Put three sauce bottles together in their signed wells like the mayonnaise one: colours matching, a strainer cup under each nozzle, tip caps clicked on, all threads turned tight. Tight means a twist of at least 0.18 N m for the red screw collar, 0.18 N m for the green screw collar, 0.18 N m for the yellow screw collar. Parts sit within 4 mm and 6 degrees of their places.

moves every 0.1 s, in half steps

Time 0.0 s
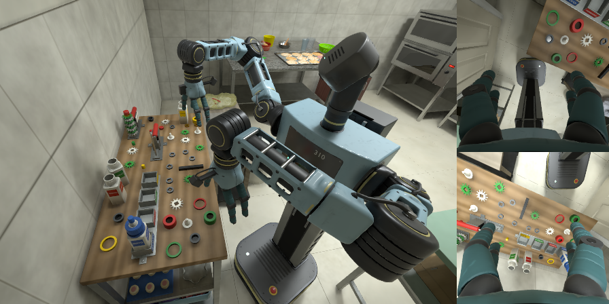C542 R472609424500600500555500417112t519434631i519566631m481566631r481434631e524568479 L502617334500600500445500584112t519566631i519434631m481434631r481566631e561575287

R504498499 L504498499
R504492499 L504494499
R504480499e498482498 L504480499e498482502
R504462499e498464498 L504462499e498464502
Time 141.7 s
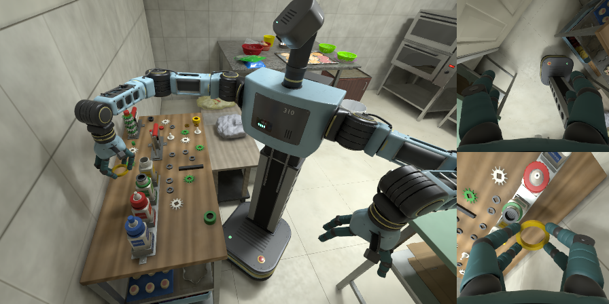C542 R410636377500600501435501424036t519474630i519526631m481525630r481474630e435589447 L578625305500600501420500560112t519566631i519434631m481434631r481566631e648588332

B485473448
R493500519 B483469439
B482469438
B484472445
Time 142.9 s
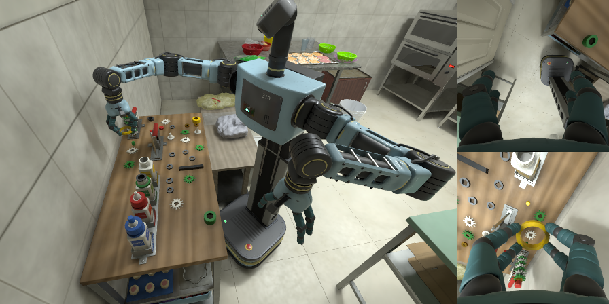C542 R395636433500600500419500442036t519474630i519526631m481525630r481474630e436589497 L542624325500600500435500576112t519566631i519434631m481434631r481566631e615588333

hold
hold
hold
hold
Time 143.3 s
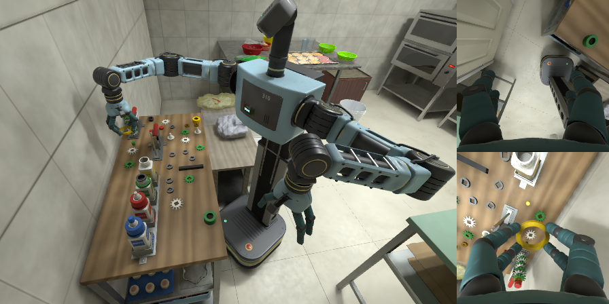C542 R395636432500600500419500441036t519474630i519526631m481525630r481474630e436589497 L542624324500600500435500576112t519566631i519434631m481434631r481566631e615588333

hold
R502500502
R509504494500496500500
R518508485500490500500
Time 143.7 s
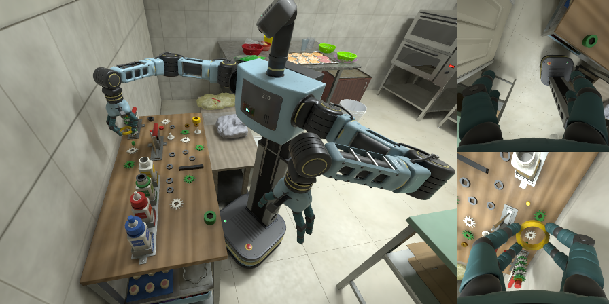C542 R395636432500600500419500441036t519474630i519526631m481525630r481474630e436590496 L542624325500600500435500576112t519566631i519434631m481434631r481566631e615588333

R533518468500484500500
R548528451498478500500
R563540434498474500500
R574546424498472500500
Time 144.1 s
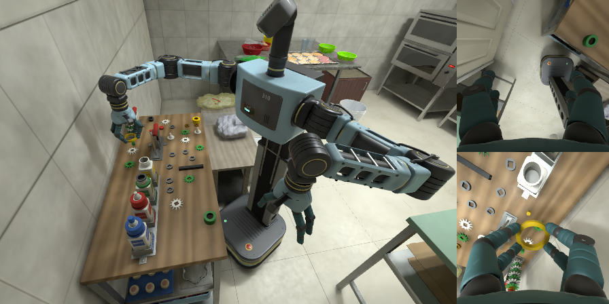C542 R403641424500600500427500432036t519474630i519526631m481525630r481474630e436591494 L542624325500600500435500576112t519566631i519434631m481434631r481566631e615588333

R577548421500472500500
R574544424500472500500
R564538436500472500500e495508452
R553532448498472500500
